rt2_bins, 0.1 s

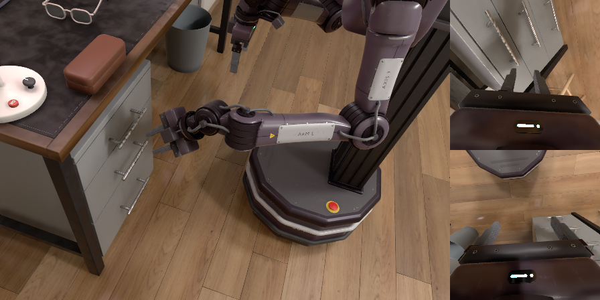R 368 71 175, 0 0 -100, 0 100 0, 110. L 489 408 89, 69 -1 -73, -61 53 -58, 37. Camera 228 968 802, 9 -65 -76, -95 -29 13

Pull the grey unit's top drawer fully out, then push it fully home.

0 128 128 128 128 128 128 0 132 119 125 114 118 141 174
